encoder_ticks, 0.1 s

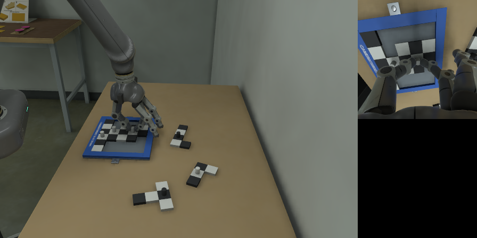R joints -35 24 -27 128 10 33 16, 485 69 41, 6 -2 -100, 86 -51 7, 7, tips 0 -15 175, 30 95 176, 0 16 177, -30 95 176. Torso joints 755. Base. Camera 343 -804 588, 29 81 -51, 94 -33 3
1655,2322,1743,3500,2163,2422,2232,7,0,-15,175,30,95,176,0,16,177,-30,95,176,755,0,0,2048

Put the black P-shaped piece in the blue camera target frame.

1656,2324,1745,3500,2165,2420,2232,0,0,-9,173,30,94,177,0,7,174,-30,95,176,755,0,0,2048
